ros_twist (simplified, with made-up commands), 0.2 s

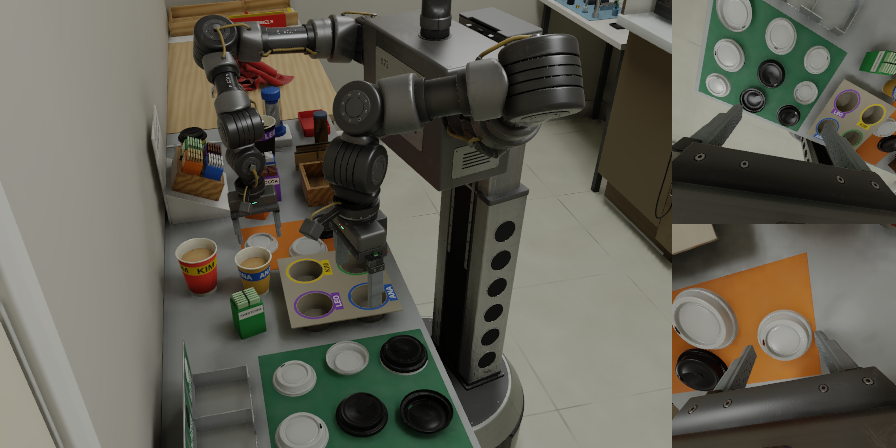R 449 -106 37, -5 1 -100, 97 -22 -5, 82. L 434 416 282, 0 0 -100, 0 -100 0, 110. Base. Camera 782 1157 955, -32 -76 -57, -91 41 -3

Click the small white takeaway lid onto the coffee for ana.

right_twist: {linear: {x: 0.002, y: -0.002, z: -0.063}, angular: {x: 0.00, y: 0.00, z: 0.00}}
right_gripper: {position: 0.082}
left_twist: {linear: {x: 0.000, y: 0.000, z: 0.000}, angular: {x: 0.00, y: 0.00, z: 0.00}}
left_gripper: {position: 0.110}
cmd_vel: {linear: {x: 0.000, y: 0.000}, angular: {z: 0.00}}
